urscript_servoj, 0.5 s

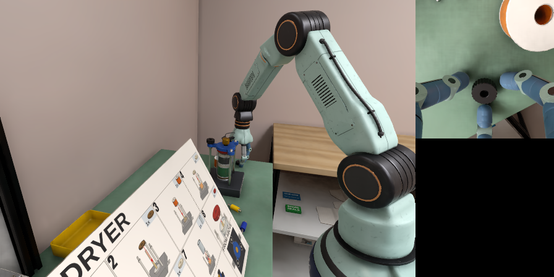R joints 48 27 103 11 43 9, 308 -368 16, 0 0 -100, 42 -91 0, 39, tips 0 -28 147, 24 14 147, -24 14 147. Torso joints 223. Base. Camera 203 543 448, 24 -91 -35, -96 -27 3
servoj([0.8438, 0.4745, 1.8053, 0.1936, 0.7520, 0.1620])
rq_move(185)
set_thumb([0.000, -0.028, 0.147])
set_index([0.024, 0.014, 0.147])
set_middle([-0.024, 0.014, 0.147])
set_torso([0.223])
set_base([0.000, 0.000, 0.0000])

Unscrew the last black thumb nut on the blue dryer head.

servoj([0.8591, 0.3633, 1.7470, 0.1619, 0.9254, 0.2075])
rq_move(206)
set_thumb([0.000, -0.022, 0.147])
set_index([0.019, 0.011, 0.147])
set_middle([-0.019, 0.011, 0.147])
set_base([0.000, 0.000, -0.0001])
